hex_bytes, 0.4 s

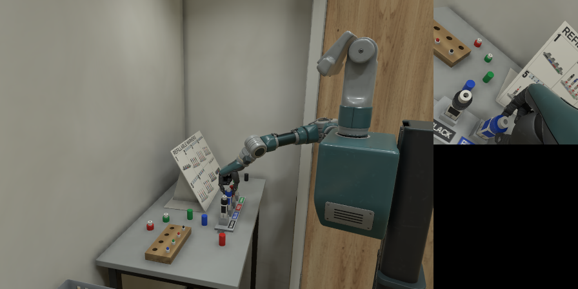R 50 504 1138, 1 100 0, -97 1 24, 10, tips 13 28 124, 17 61 125, 7 45 69, -10 42 62, -22 41 56. Base. Camera 617, 0 26 97, 100 -1 0

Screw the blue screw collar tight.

800800800800800800D097936E184780291984E800800800800800800800800800800800800
